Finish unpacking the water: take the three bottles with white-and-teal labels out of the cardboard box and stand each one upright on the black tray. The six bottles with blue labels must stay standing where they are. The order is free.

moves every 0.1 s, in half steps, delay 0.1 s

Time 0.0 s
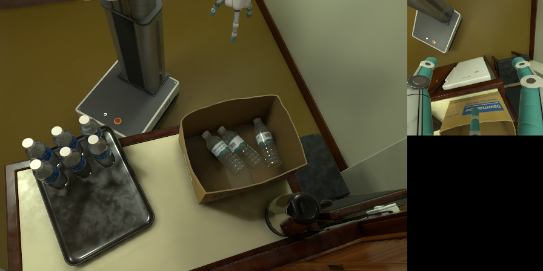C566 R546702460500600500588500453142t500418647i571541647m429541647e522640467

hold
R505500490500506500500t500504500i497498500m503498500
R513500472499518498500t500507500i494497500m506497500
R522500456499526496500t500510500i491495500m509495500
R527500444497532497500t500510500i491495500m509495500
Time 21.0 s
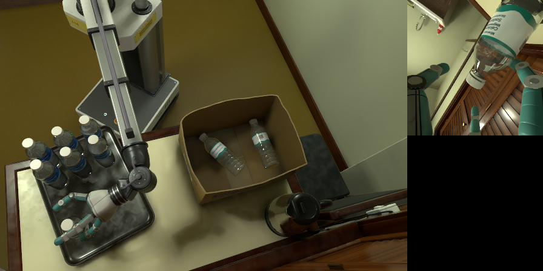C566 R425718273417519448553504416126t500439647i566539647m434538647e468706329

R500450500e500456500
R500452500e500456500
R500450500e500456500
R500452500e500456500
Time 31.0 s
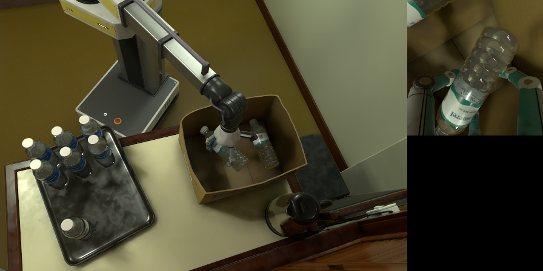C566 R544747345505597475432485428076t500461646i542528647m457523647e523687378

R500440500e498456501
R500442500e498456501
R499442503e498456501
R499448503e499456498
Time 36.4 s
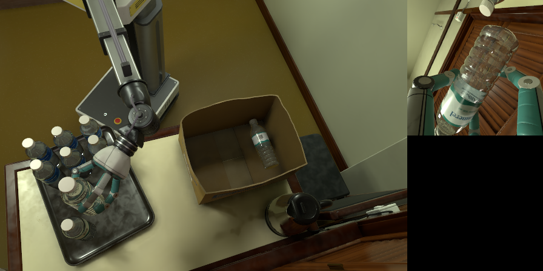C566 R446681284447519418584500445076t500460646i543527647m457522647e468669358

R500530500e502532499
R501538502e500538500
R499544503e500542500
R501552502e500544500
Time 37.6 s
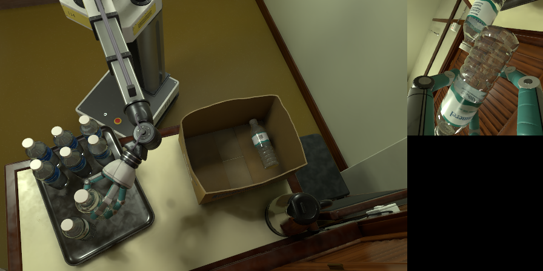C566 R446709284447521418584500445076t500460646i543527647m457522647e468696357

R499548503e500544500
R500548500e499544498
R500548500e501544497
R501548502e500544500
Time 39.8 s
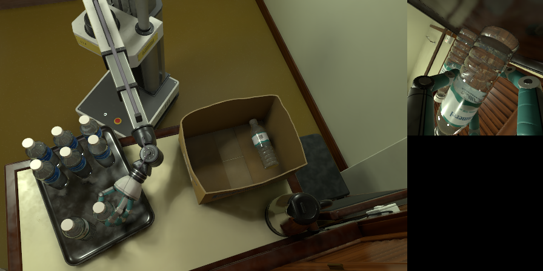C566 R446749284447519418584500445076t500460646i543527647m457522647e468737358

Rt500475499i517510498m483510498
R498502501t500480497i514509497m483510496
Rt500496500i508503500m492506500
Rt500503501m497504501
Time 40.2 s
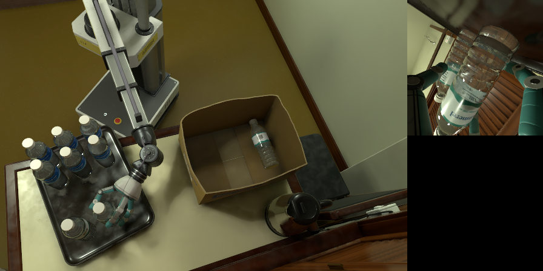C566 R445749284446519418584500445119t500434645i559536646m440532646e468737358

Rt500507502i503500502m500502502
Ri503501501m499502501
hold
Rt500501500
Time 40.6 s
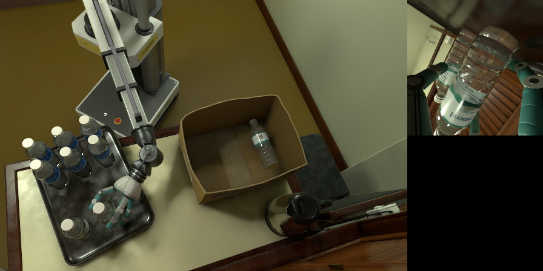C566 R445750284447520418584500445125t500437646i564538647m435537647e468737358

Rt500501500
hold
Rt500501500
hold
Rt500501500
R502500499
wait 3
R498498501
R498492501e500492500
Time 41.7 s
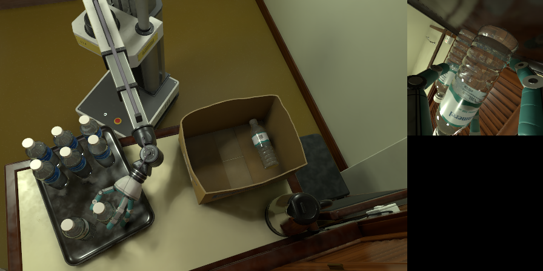C566 R446749284447519418584500445126t500439647i566539647m434538647e468737357

R500482500e500482500
R500470500e502470499
R500460500e500462500
R500452500e500458500
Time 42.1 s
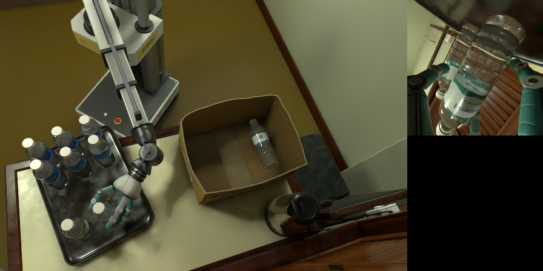C566 R446745284446519418584500445126t500439647i566539647m434538647e468734358

R500444500e501456502
R500446500e501456502
R500450500e501456502
R500448500e501456502
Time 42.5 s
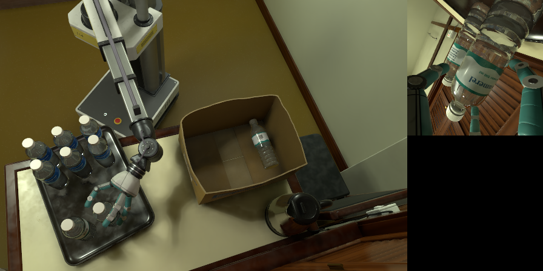C566 R446734284446518418584500445126t500439647i566539647m434538647e468724358

R500450500e501456502
R500452500e500456500
R498452501e500456500
R498448501e501456502
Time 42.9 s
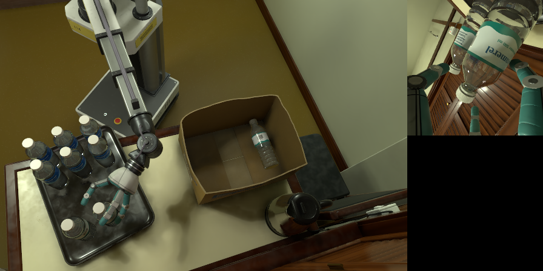C566 R446724284446518418584500445126t500439647i566539647m434538647e468714358

R500450500e500456500
R500452500e500456500
R500450500e500456500
R500450500e500456500
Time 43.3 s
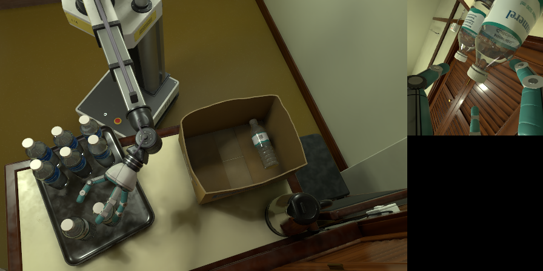C566 R446714284446518417584500445126t500439647i566539647m434538647e468704358

R500452500e500456500
R500450500e500456500
R498450501e500456500
R500452500e500456500
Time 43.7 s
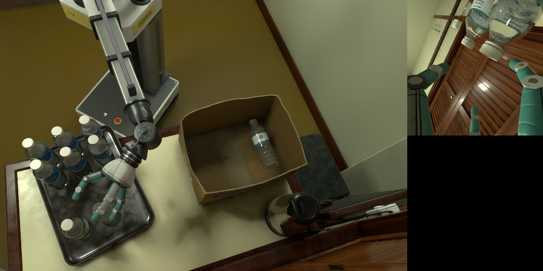C566 R446704284446518417584500445126t500439647i566539647m434538647e468694358

R500454500e500456500
R500458500e500456500
R498468501e500462500
R498480501e500476500
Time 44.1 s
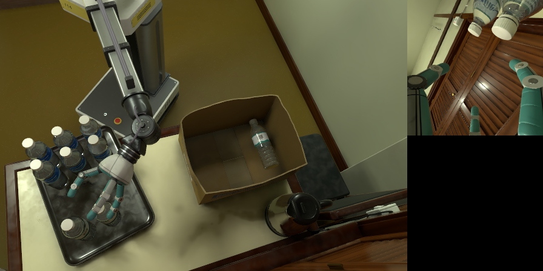C566 R446695284446519418584500445126t500439647i566539647m434538647e468684358

R500492500
hold
hold
hold
R531498508499494498500t500493500i500499500m501500500
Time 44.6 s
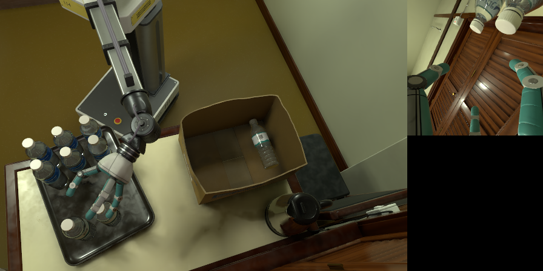C566 R446693284446519418584500445126t500439647i566539647m434538647e468681357

R562498518499486498500t500496500i497497500m504498500
R585498525499480496500i494496500m507496500
R595500528499478496500i491495500m509495500
R598504531501478496500i492496500m503498500
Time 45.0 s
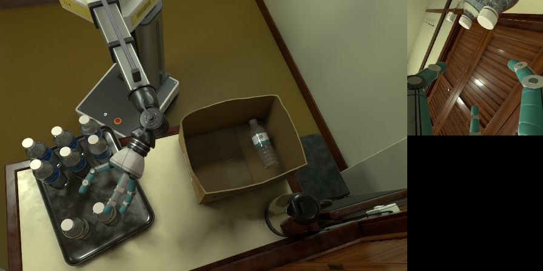C566 R457693287454519413588498453124t500435647i563536647m437536647e474681363

R597506533502480495500i497498500m503498500
R598508535502480495500t500495500i501500500m500500499
R598512537505478496500t500504501i491495501m511494501
R595516538508480497500t500499500i500500499m501500500
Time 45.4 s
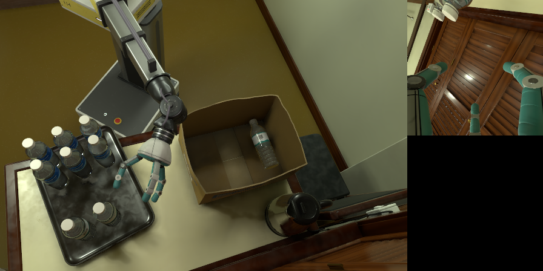C566 R479694294469521407594495467116t500435647i557533647m442533647e485681372

R593518539509482497500t500503500i499499499m501500500
R593522541511482496500t500509500i491495500m510494500
R591526542514482497500t500500499i501500500m499500500
R589528540516482496500t500499500
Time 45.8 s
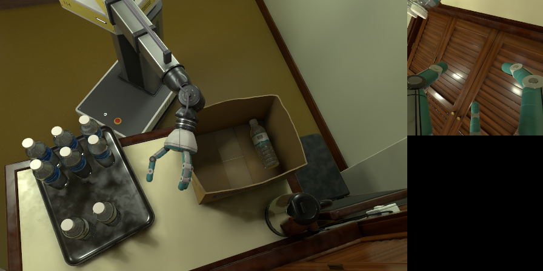C566 R500698303483528405598495481107t500437647i553531647m447531647e496681381

R589532540516482498500
R588536543519484500500t500499500m497502499
R586540544521486499500
R585542542523486500500
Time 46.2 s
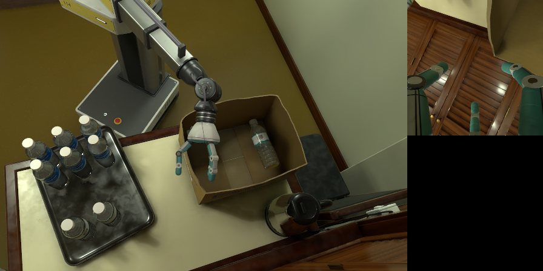C566 R520705312495539408600495492110t500436647i555531647m445531647e507681387

R583544542526486501500
R581546543528486501500
R580548546530486500500
R578548546530486502500
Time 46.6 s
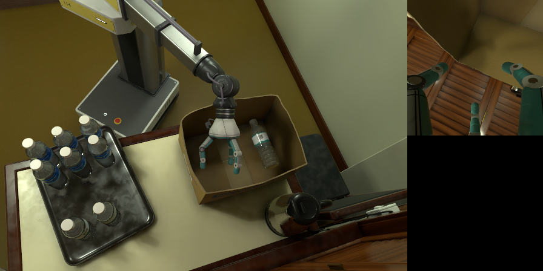C566 R539715322504555417600496502110t500437647i555531647m445532646e519681391

R578548546531484504500
R576548547533484503500
R577546549534486500500
R575542550534486500500
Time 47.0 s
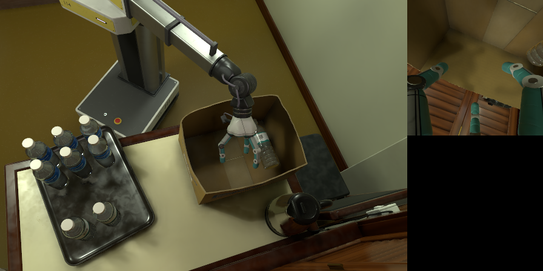C566 R556726333511573433599497512111t500437647i555531647m445532646e531681391

R571540549535484502500
R569536550535484502500
R568530548534486500500
R566526547536486500500
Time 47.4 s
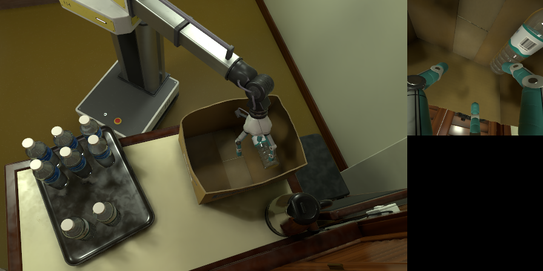C566 R572735345516588455597494522111t500437647i555531647m445532646e543681388

R561522546534486500500
R550516539530488500500
R538510529523490500500
R523504517515494501500
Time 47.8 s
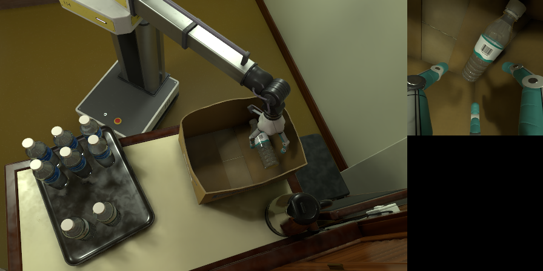C566 R586740355519596479595488529111t500437647i555531647m445532646e554681384

R512502509
R503500503502500499500
hold
hold
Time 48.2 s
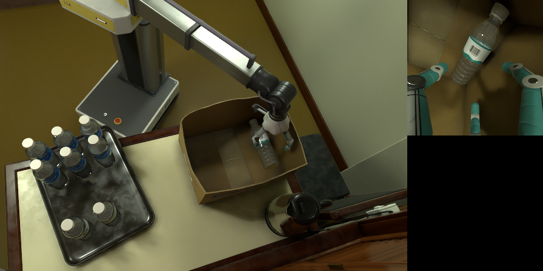C566 R589741358519597486594486531111t500437647i555531647m445532646e558681382

hold
R495498498
R492498496
R492500496
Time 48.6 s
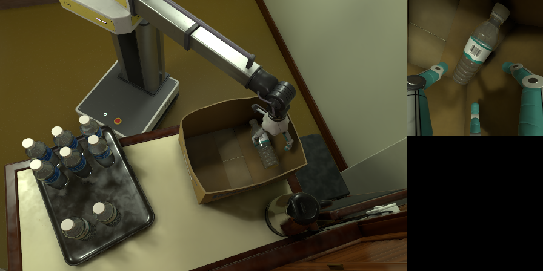C566 R588741358519597486594486531111t500437647i555531647m445532646e557681382

hold
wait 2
R500502500
R500514500e500514500
R500532500e499530498
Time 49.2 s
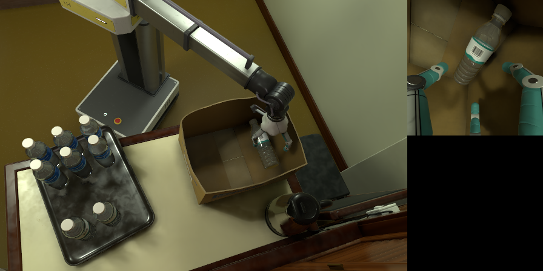C566 R588741357519597486594486531111t500437647i555531647m445532646e556681381

R500546500e501542497
R500556500e503546497
R500556500e505544496
R500556500e503544497
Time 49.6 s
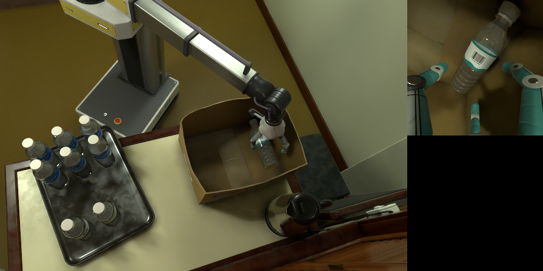C566 R588750357518597486594487531111t500437647i555531647m445532646e557690381

R498554501e499544498
R498554501e500544500
R498548501e498544501
R500536500e496536501
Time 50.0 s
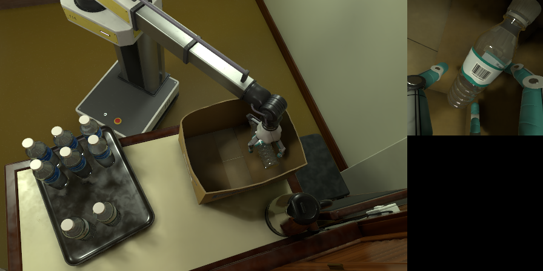C566 R588760357518597487594487531111t500437647i555533647m445532646e557700381

Ri499499500
Rm501497501
Ri499499500m501497501
Rm502496501
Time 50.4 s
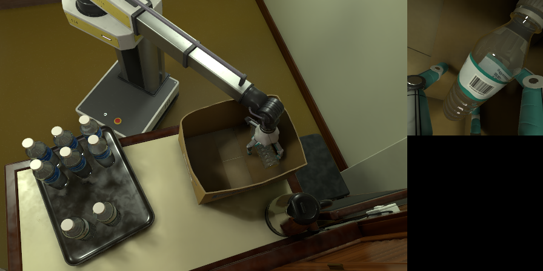C566 R588764357519597486594486531112t500437647i555532647m444534646e556704381

hold
Rt500514500i487493500m499499500
Rt500525501i483490501
Rt500516503i483490500m510493500
Rt500524497i492494500m517490501
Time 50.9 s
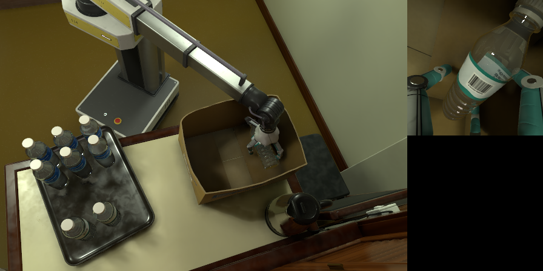C566 R588764357519597486594486531098t500449647i547528647m444533647e556704381

Rt500528493i491493499
Rt500530490i493493498m509493501
Rt500526491i494490497m505490500
Rt500522492i495487497m504486500
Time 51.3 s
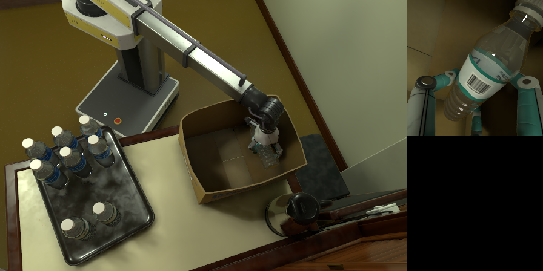C566 R588764357519597486594486531079t500463647i540527647m453533647e556704381

Ri496483498m503485500
R498498501i495482499
Ri495482500m502486500
hold
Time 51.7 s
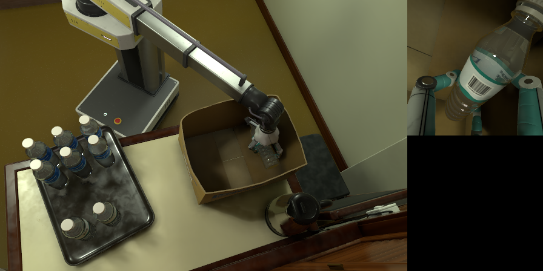C566 R588764357519597486594486531078t500464647i540526645m453533647e556704381

hold
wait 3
R499498503
hold
hold
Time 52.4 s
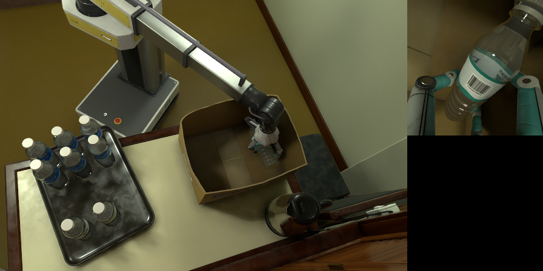C566 R588764357519597486594486531078t500463647i541524647m453532648e556704381

hold
R498496501
R498486501e499488498
R498472501e499474498
R498456501e498462501
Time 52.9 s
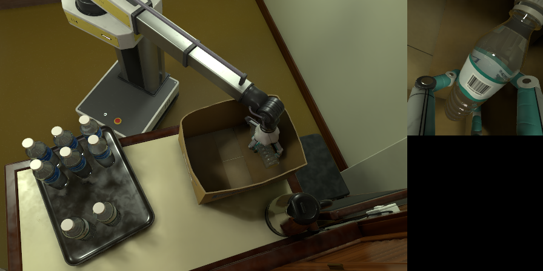C566 R588762357519597486594486531078t500463647i541524647m453532648e556703381

R498442501e494456502
R498438501e493456505
R498440501e496456501
R500440500e498456501
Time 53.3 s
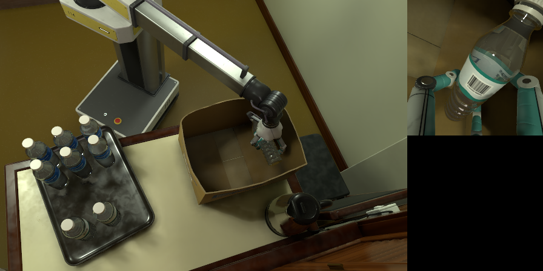C566 R588752357520597485594485531078t500463647i541524647m453532648e555694382

R501442502e500456500
R499446503e502456499
R498458501e503460497
Re504480494
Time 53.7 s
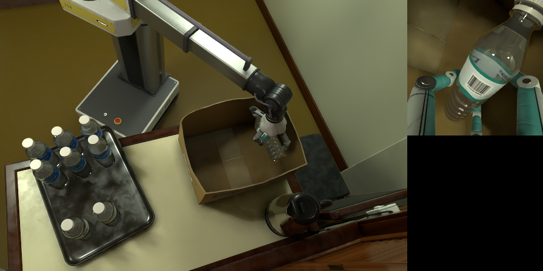C566 R588743357520597485594486531078t500463647i541524647m453532648e556684382

hold
hold
R496496499496508495500
R492490496492516488500
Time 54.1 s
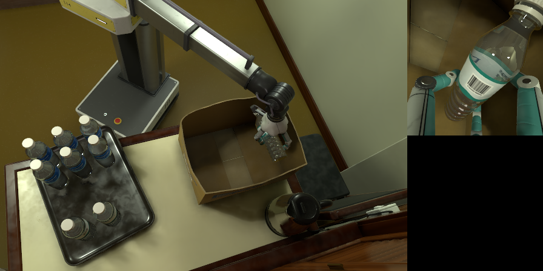C566 R588741357519597485594486530078t500463647i541524647m453532648e556681381

R488486491489522483500
R487482488489526481500
R482480485488528479500
R479478484488528479500
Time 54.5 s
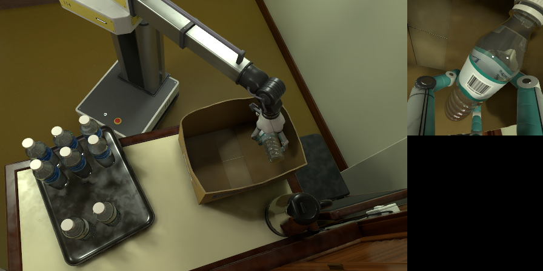C566 R586738354528592474596475515078t500463647i541524647m453532648e550681385

R479478482488528479500
R476478481488528479500
R474476482490528478500
R470474481490528478500
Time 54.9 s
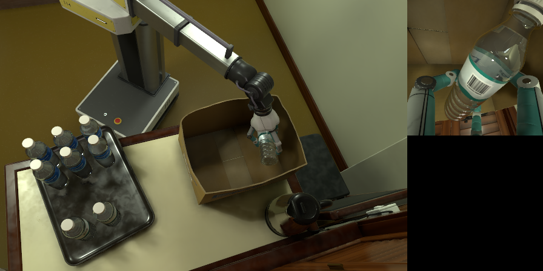C566 R581733350535584460592460497078t500463647i541524647m453532648e541681390

R467472480490526478500
R467472478492526477500
R464470477494526477500
R462470477493526475500
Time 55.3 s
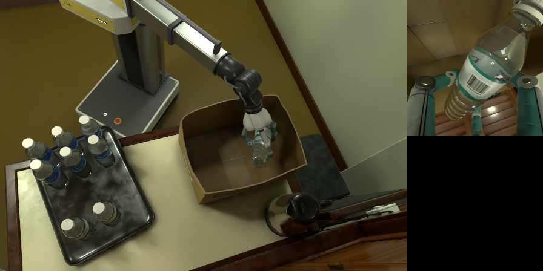C566 R575727344539575447581445482078t500462647i541523647m453532648e532681393

R460470478491526476500
R458470477493526475500
R458468477493526475500
R456468478495524474500
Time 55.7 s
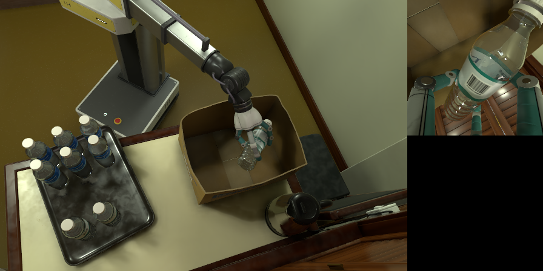C566 R566721339541564435564429471078t500462647i541523647m453531648e523681395

R452468479494524472500
R450468478494524472500
R450470478496522472500
R450470480496522472500
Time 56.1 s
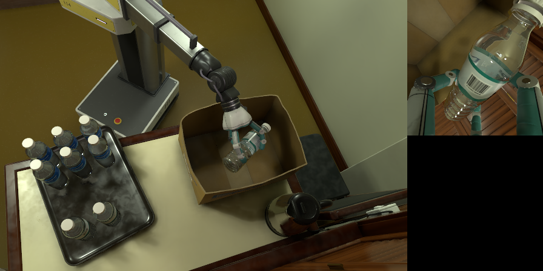C566 R556714333541553426542417464078t500462647i541523647m453531648e514681396

R446470479496522472500
R444472480498522471500
R442474480498522471500
R442474480498522471500
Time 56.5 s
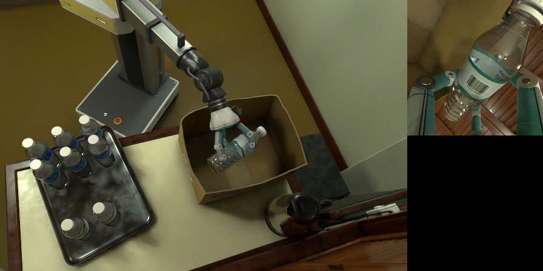C566 R544708328538543418517410460078t500462647i541523647m453531648e504681397

R442474480497520469500
R440476481499520468500
R436478481500520470500
R438478482500520470500
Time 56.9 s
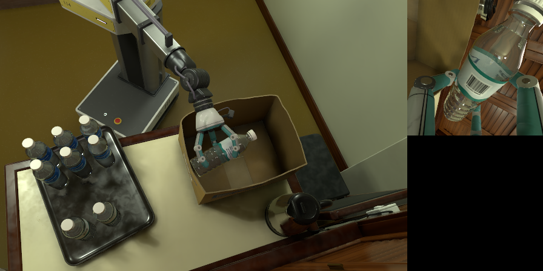C566 R531703323534535413489409460078t500462647i541523647m453531648e495681396

R436480482501520468500
R437482484501520468500
R434484483502520470500
R436486482502520470500
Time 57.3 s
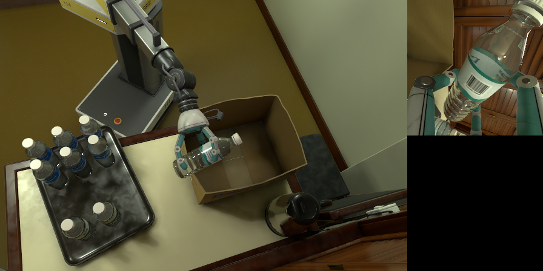C566 R517699319528528408463415463078t500462647i541523647m453531648e486681396

R435486485502520470500
R435488485502520470500
R436490487502520470500
R433490486502520470500
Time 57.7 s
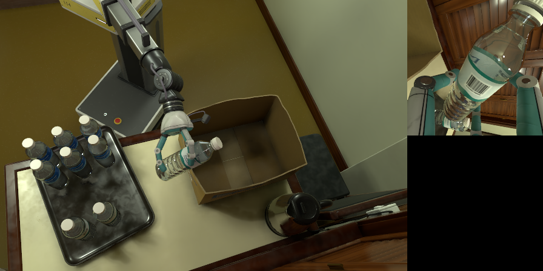C566 R503696315520524405439427469078t500462647i541523647m453531648e478681394

R434490488500520470500
R435492489500520470500
R437494491500520470500
R435494489500522470500
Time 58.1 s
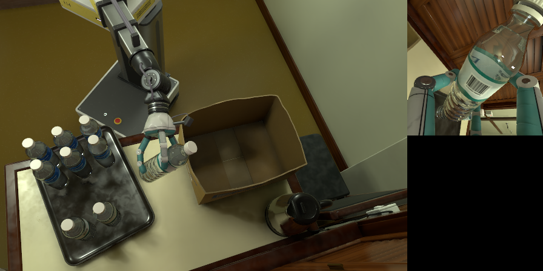C566 R488694312511521403420443479078t500462647i541523647m453531648e470681394

R435496491499522468500
R438496493499522468500
R437498495498522471500
R437498495498522471500
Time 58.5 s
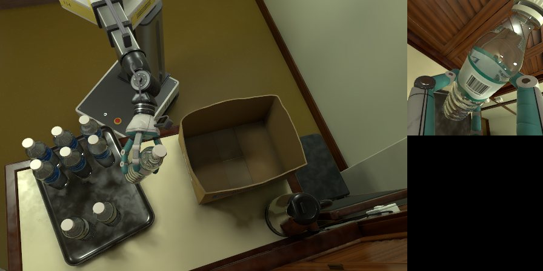C566 R474693310499520402407464493078t500462647i541523647m453531648e463681392

R437498497498522471500
R439500496496522472500
R440500498496522472500
R441500500496522472500
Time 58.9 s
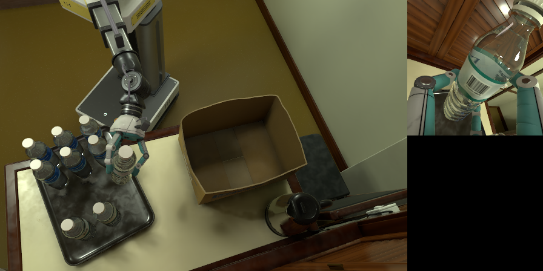C566 R460693309488519403402485509078t500462647i541523647m453531648e458681391

R450500503498518475500
R465500502498514482500
R477500502500510489500
R490500501501506496500
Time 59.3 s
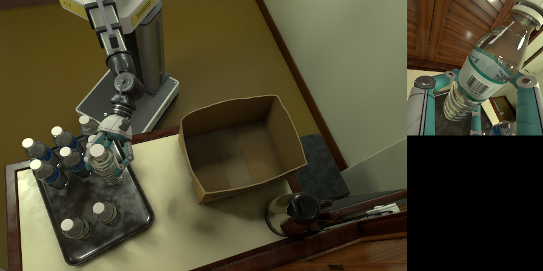C566 R450694309479520404402502522078t500462647i541523647m452531648e453682391

R496500501499502498500
hold
hold
hold
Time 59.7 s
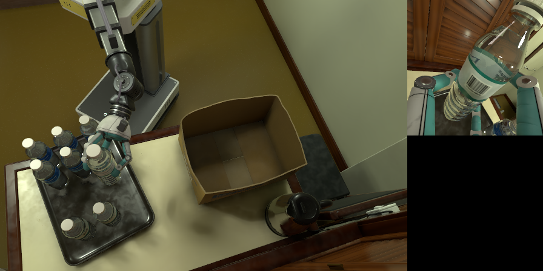C566 R449694309478520405403503523078t500462647i541523647m452531648e453682391

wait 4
R501500502
hold
hold
hold
R498502501
R498508501e500510500
R501518502e500520500
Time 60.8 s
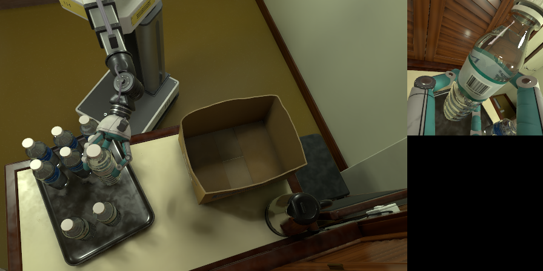C566 R449694309478520405403503523078t500462647i541523647m452531648e453682391

R501530502e501532502
R501540502e500538500
R498548501e500544500
R500556500e499544498
